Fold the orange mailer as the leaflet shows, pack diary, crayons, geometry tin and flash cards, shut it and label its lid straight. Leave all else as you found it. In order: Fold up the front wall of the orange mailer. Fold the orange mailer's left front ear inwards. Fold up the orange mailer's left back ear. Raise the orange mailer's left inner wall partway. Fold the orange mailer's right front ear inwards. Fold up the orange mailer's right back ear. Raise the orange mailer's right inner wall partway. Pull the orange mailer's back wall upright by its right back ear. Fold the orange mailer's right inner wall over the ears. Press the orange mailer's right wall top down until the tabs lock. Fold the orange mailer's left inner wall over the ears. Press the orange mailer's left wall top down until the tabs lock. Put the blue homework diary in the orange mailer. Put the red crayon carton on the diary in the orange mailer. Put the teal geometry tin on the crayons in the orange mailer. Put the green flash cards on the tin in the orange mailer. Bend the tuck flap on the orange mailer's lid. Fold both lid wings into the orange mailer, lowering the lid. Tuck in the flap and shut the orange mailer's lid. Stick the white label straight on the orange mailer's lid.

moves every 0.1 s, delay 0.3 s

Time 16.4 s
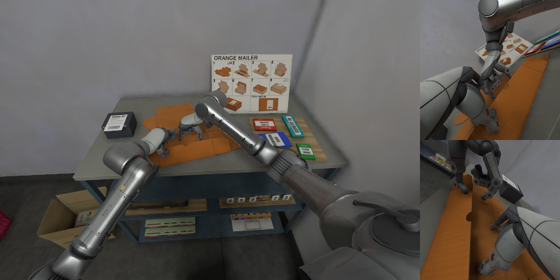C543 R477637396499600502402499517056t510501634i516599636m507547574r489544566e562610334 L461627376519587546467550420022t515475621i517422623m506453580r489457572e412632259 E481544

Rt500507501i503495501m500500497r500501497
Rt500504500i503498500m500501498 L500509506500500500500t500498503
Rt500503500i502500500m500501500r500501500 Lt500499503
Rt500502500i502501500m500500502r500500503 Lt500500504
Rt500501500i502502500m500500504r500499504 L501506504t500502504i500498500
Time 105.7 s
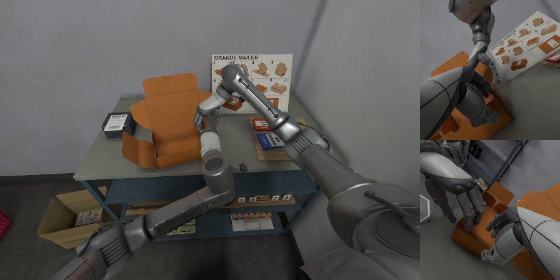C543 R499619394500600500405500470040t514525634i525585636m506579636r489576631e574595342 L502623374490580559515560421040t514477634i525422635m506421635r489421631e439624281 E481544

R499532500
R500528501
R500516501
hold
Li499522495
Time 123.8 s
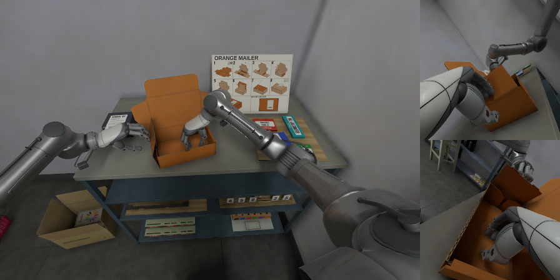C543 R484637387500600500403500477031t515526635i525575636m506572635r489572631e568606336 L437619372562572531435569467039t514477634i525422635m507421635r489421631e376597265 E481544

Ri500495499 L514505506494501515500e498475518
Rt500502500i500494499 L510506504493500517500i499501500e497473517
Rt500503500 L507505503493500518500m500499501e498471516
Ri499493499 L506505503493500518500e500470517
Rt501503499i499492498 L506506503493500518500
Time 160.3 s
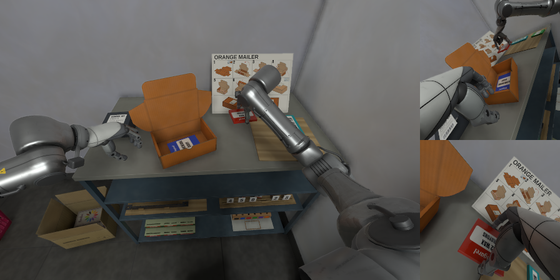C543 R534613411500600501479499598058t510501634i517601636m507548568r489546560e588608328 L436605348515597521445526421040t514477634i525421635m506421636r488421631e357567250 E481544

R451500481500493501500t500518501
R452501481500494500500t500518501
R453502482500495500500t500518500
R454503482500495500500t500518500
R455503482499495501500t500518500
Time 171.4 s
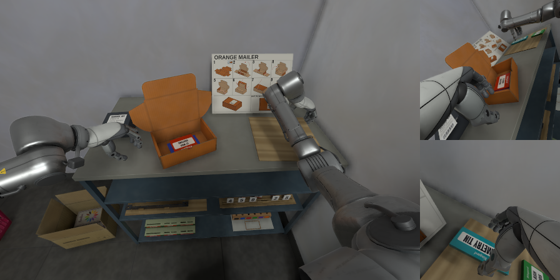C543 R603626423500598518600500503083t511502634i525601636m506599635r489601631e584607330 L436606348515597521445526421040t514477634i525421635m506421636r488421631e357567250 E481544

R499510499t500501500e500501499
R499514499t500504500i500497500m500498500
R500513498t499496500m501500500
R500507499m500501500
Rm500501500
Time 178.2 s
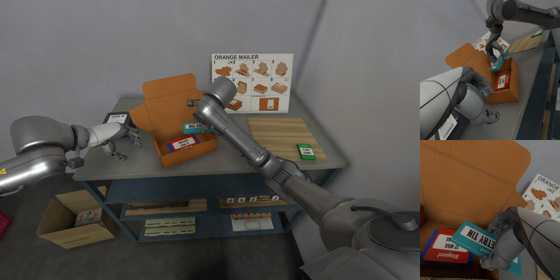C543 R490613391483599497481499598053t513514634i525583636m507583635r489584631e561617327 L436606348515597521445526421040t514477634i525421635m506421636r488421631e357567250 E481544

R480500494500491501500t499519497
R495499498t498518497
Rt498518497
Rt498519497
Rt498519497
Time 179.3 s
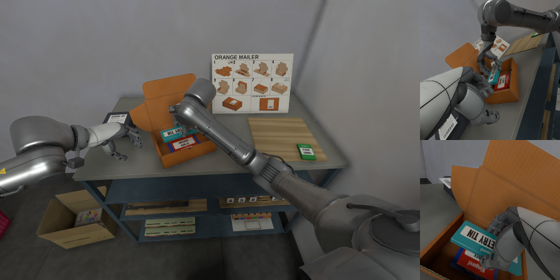C543 R471615386485599493455500589053t513514634i525583636m507583635r489584631e553615329 L436606348515597522445526421040t514477634i525421635m506421636r488421631e357567250 E481544

R501500499t498519497
R501510499t498519497
R501522499t498518497
R501530499t498518497
R501531499t497519497
R501526499t497519498
R501518499t497519498
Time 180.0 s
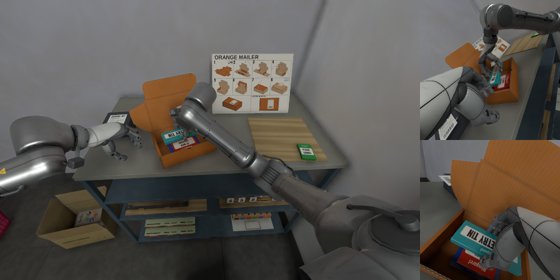C543 R471619386485599493455500589053t513514634i525583636m507583635r489584631e554617327 L436606348515597522445526421040t514477634i525421635m506421636r488421631e357567250 E481544

R502509499t497519497
R501502499t497519497
Rt497519497
Rt497519497
Rt497516498i500492499m500495499
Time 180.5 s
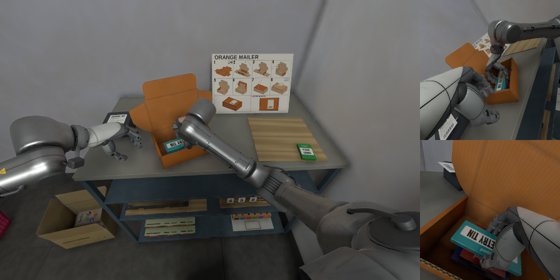C543 R471631386485599493455500589053t513514634i525583636m507583635r489584631e556621323 L436606348515597522445526421040t514477634i525421635m506421636r488421631e357567250 E481544

Rt499507500i500496500m500498500r500499500
Rt500499500i500501500m500501500r500501500
hold
Ri500501500m500501500r500501500
Rt500499500i500501500m500501500r500502500
Rt500498500i500502500m500503500r500503500
Rt499495500i500507500m500508500r500507500
Rt499493500i500510500m500511500r500509500
Rt499494500i500510500m500509500r500509500
Rt500497500
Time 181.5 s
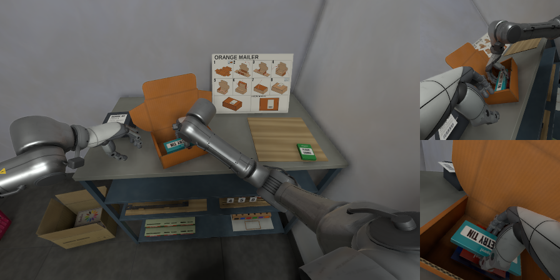C543 R471631386485599493455500589059t512511634i525586636m507586635r489587631e556621323 L436606348515597522445526421040t514477634i525421635m506421636r488421631e357567250 E481544

hold
Rt500501500
hold
R501498500
R501494500m500501500
R501489499
R501475499
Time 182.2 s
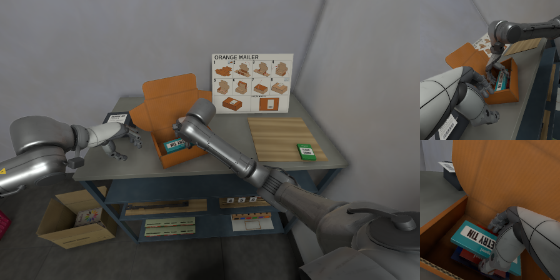C543 R471631386485599493455500589075t511505634i525597636m507596635r489597631e556621323 L436606348515597522445526421040t514477634i525421635m506421636r488421631e357567250 E481544

R501460499e496482518
R509455499500503500500
R519459498500508500500
R530473497500513500500
R538488496500517500500
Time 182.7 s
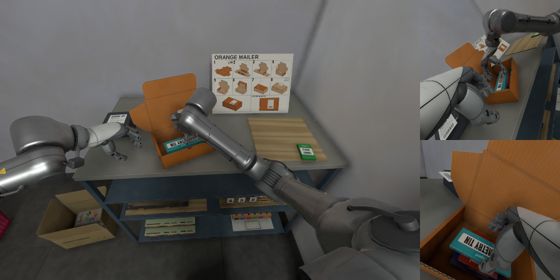C543 R471619386484599493455499589075t511505634i525597636m507597635r489597631e555618326 L436605348515597522445526421040t514477634i525421635m506421636r488421631e357567250 E481544

R543499496499518500500
R544501496499519500500
R544501496500519500500
R544500496500519499500
R543500496499519499500
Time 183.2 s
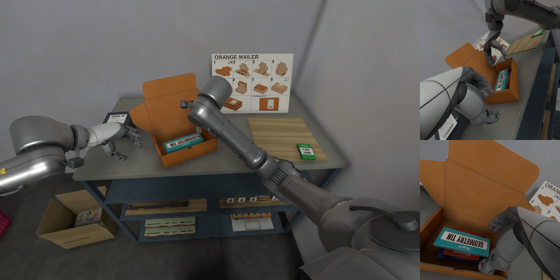C543 R488610385482598497480499598075t511505634i525597636m507597635r489597631e559617327 L436605348515597522445526421040t514477634i525421635m506421636r488421631e357567250 E481544

R543501496499519499500
R544501496500519499500
R544500497500519499500e531495497
R543501497500520500500e558475507
R543502497500520500500e573460512
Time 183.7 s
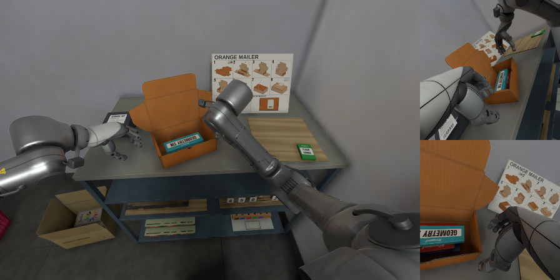C543 R510610384482598503513500599075t511505634i525597636m507597635r489597631e567621322 L436605348515597522445526421040t514477634i525421635m506421636r488421631e357567250 E481544

R544503496499519500500e568456508
R543502496499519500500e558457504
R541502496500519500500e548460500
R540504496500519500500e541463497
R540504496499518500500e534466495
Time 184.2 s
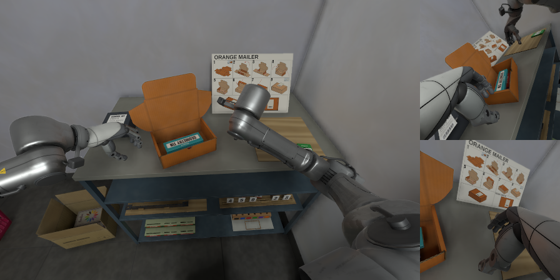C543 R532611384484598509546499589075t511505634i525597636m507597635r489597631e594609324 L436605348515597522445526421040t514477634i525421635m506421636r488421631e356567250 E481544

R540504496499518500500e529468494
R539504497500519500500e525472493
R539505497500519500500e522475492
R539505497500519500500e519478492
R539505496499519499500e517480492
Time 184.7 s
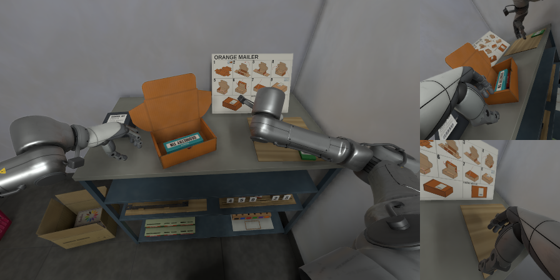C543 R553614383488598513573500568075t511505634i525597636m507597635r489597631e616591322 L436605348515597522445526421040t514477634i525421635m506421636r488421631e356567250 E481544

R539505496499519499500e515482492
R539505497500518500500e513484491
R539505497500519500500e513486490
R538504496500519500500e511483492
R539504496500519499500e511476494
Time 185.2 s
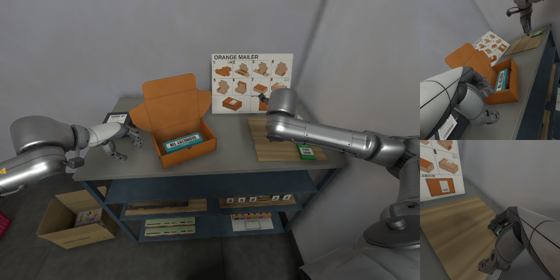C543 R574617382493598516592500539075t511505634i525597636m507597635r489597631e627579317 L436605348515597521445526421040t514477634i525421635m506421636r488421631e356567250 E481544

R539504497500519499500e511473494
R538504497500519500500e508478495
R538504497500518500500
R526503497500512500500
R511500498
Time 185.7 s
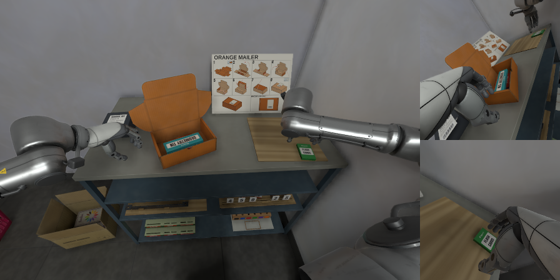C543 R594620381499598518600500506075t511505634i525597636m507597635r489597631e634568312 L436606348515597521445526421040t514477634i525421635m506421636r488421631e356567250 E481544

R501499499500501499500
hold
hold
R500506498
R501516498
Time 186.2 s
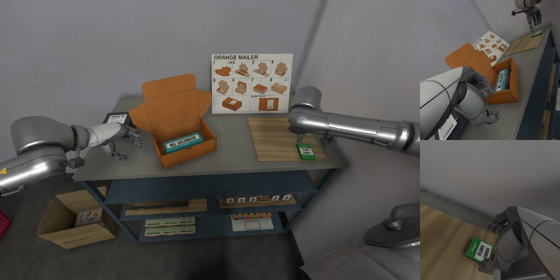C543 R603622381501598518600500491075t511505634i525597636m507597635r489597631e636564310 L436606348515597521445526421040t514477634i525421635m506421636r488421631e356567250 E481544

R502522498
R502522498
R501521498
R500518498
R499512499
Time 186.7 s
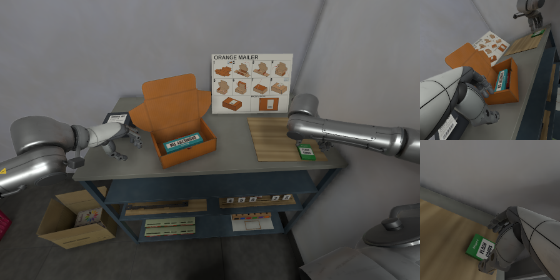C543 R604629381502598518600500492075t511505634i525597636m507597635r489597631e636567309 L436606348515597521445526421040t514477634i525421635m506421636r488421631e356567250 E481544

hold
hold
hold
hold
hold
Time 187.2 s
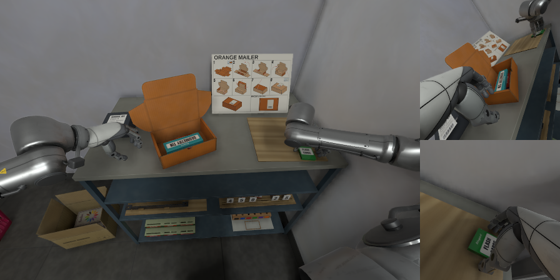C543 R604635381502598518600500492075t511505634i525597636m507597635r489597631e635572309 L436606348515597521445526421040t514477634i525421635m506421636r488421631e356567250 E481544

R499498498
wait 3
Rt500502500i500499500m500497500r500497500
Rt501504500i500497500m500495500r500495500
Rt501504500m500495500r500495500
Rt501504500i500497500m500495500r500495500
Rt501504500i500497500m500495500r500495500
Rt501504500i500497500m500495500r500495500
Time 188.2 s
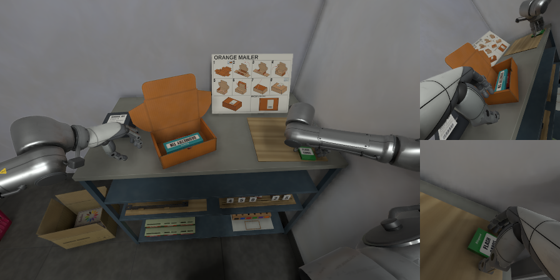C543 R604635381502598518600500492072t511507634i525596636m507595635r489595631e635572309 L436606348515597521445526421040t514477634i525421635m506421636r488421631e356567250 E481544

Rt501504500i500497500m500495500r500495500
Rt501504500i500497500m500495500r500495500
Rt501504500i500496500m500495500r500495500
Rt501504500i500496500m500495500r500495500
Rt500499500i500496500m500500499r500499500
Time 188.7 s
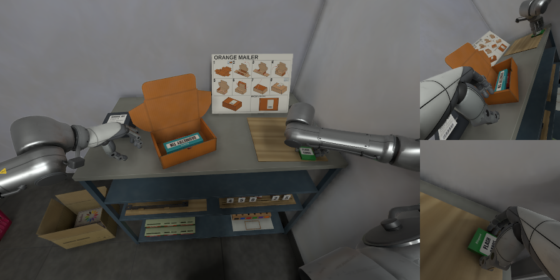C543 R604635381502598518600500492060t512513634i525591636m507587636r489587631e635572309 L436606348515597521445526421040t514477634i525421635m506421636r488421631e356567250 E481544

Ri500495500m500501500r500501500
Ri500494500
Ri500494499
Rt500502500i500498500m500499500
Rt501510499i500496499m500497499r500499500
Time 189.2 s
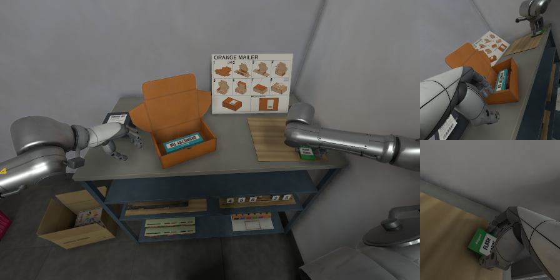C543 R604635381502598518600500492056t512513634i525585636m507584635r489584632e635572309 L436606348515597521445526421040t514477634i525421635m506421636r488421631e356567250 E481544

Rt501517498i499493499m500495499r500498500
Rt501520498i499490498m500495499r500497500
R499496499t501518498
R499491499t501518498i499488498m500494499r500497499
R499481499t501518498
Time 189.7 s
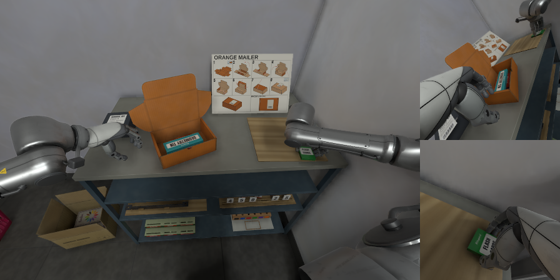C543 R604635381502598518600500492052t513515634i525582636m507583635r489584632e635572309 L436606348515597521445526421040t514477634i525421635m506421636r488421631e356567250 E481544

R499467499t501518497e502482503
R493459499500497500500t501519497r500498500e502477504
R482463499500491500500t501519497
R471473500499485500500t501519497
R465485501499481500500t501519497
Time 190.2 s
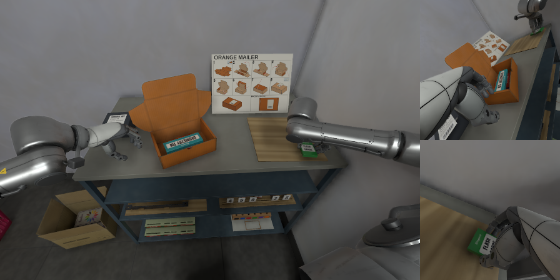C543 R603628381502598518600500492051t513515634i525582635m507582635r489583631e636568309 L436606348515597521445526421040t514477634i525421635m506421636r488421631e356567250 E481544

R463492501500480500500t501519497
R463495501500480500500t501519497
R464495501500481500500t501519497
R463496501500480501500t501519497
R463496501500480501500t501519497
